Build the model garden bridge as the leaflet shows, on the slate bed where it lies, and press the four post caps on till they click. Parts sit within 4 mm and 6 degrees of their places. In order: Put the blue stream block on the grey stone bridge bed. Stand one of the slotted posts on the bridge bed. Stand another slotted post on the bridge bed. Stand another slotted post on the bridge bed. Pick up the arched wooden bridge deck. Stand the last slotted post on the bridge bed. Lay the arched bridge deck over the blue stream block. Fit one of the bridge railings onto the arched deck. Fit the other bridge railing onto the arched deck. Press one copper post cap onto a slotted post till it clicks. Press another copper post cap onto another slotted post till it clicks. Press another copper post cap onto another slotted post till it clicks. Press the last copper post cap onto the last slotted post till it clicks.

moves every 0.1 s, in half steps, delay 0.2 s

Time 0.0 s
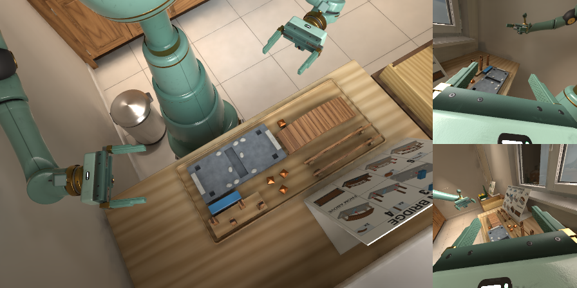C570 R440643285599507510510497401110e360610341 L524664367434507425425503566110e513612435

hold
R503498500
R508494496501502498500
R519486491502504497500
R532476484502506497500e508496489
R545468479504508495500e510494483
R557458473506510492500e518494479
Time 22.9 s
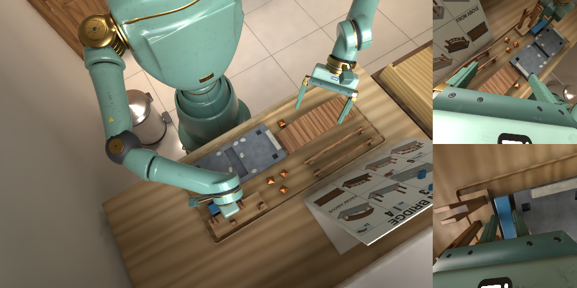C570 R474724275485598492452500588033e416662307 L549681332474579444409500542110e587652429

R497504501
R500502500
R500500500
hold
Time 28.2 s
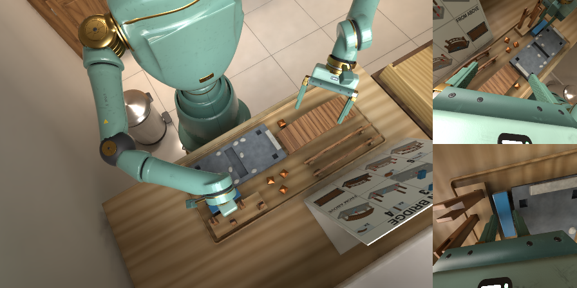C570 R476723277495600497447500585034e411664307 L549681332474579444409500542110e587652429

R502502497
R503500495
R503500495
R500502496
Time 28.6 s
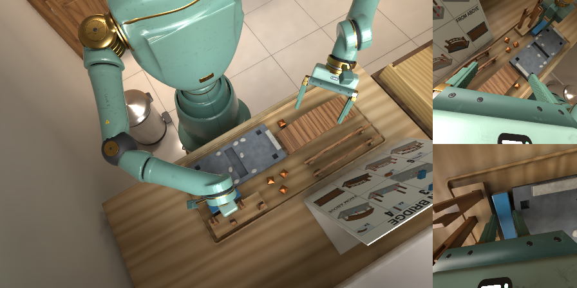C570 R476725277495600497447500585034e412665307 L549681332474579444409500542110e587652429

hold
R501504498
R501506498
hold
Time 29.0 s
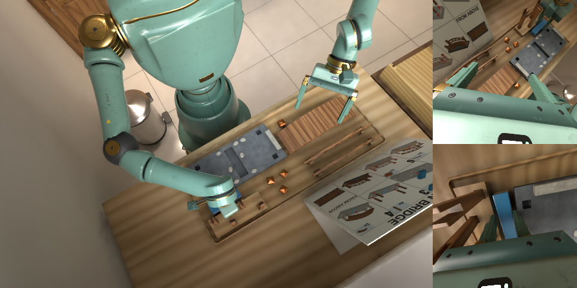C570 R476725277495600497447500585035e413665307 L549681332474579444409500542110e587652429

hold
R501506498500500500465
hold
hold
R499506497
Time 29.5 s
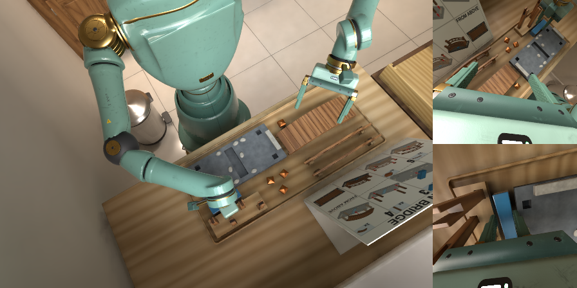C570 R476725277495600498447499585032e413665307 L549681332474579444409500542110e587652429

hold
hold
R500500500500500500500
hold
hold
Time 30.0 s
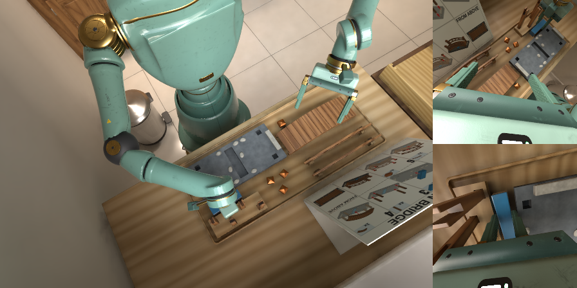C570 R477725277495600498447499585029e413665307 L549681332474579444409500542110e587652429

hold
R499498502
hold
hold
hold
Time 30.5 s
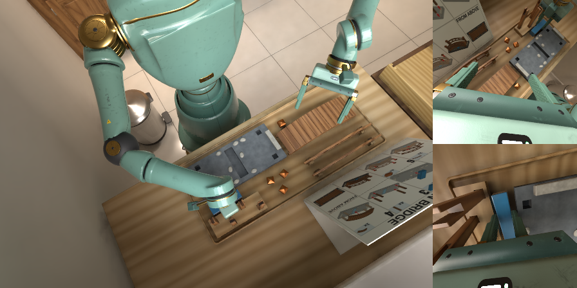C570 R477725277495600498447499585029e413665307 L549681332474579444409500542110e587652429

R500498500500500500515
R500498500500500500504
R500500500
R500504500
R498506499498500499500
